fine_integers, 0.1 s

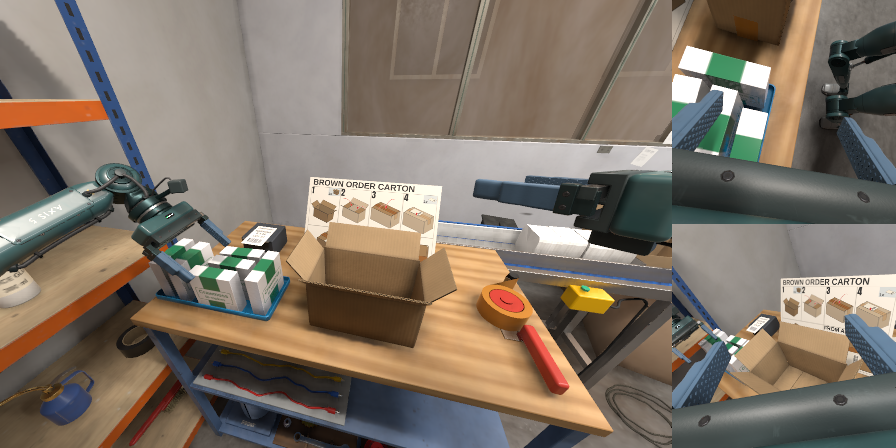R 409 -168 409, 77 60 -19, 59 -80 -12, 110. L 460 340 204, -3 -66 -75, -100 5 -1, 110. Base. Head 8 30. Camera 119 12 507, 86 12 -50, 14 -99 0
40869,-16817,40897,-20317,-5628,-16075,11000,45997,33969,20375,17483,-18400,6740,11000,0,0,0,1390,5228

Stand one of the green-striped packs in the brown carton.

40838,-16795,40903,-20315,-5634,-16081,11000,45609,36685,21123,17873,-18794,6236,11000,6,20,0,1367,5231
